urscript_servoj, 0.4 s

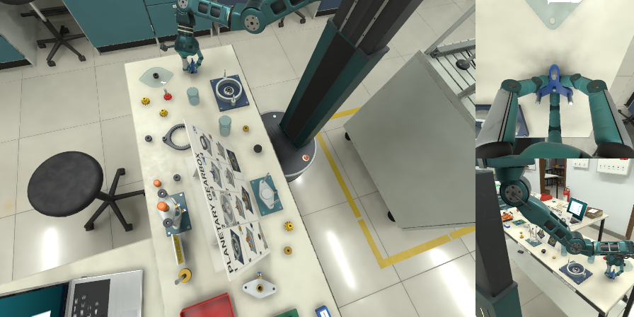R joints 52 39 50 40 -95 84, 441 -344 25, 0 0 -100, -69 -72 0, 24, tips 0 -21 152, 17 10 151, -18 10 152. Torso joints 721. Base. Camera 681 379 787, -24 -29 -93, -86 51 6
servoj([0.9009, 0.6825, 0.8794, 0.6927, -1.6535, 1.4586])
rq_move(213)
set_thumb([0.000, -0.021, 0.152])
set_index([0.017, 0.010, 0.151])
set_middle([-0.018, 0.010, 0.152])
set_torso([0.721])
set_base([0.000, 0.000, 0.0000])

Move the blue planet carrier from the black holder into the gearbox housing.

servoj([0.8966, 0.6428, 1.0515, 0.7040, -1.7368, 1.5337])
rq_move(242)
set_thumb([0.000, -0.014, 0.150])
set_index([0.011, 0.006, 0.148])
set_middle([-0.009, 0.005, 0.148])
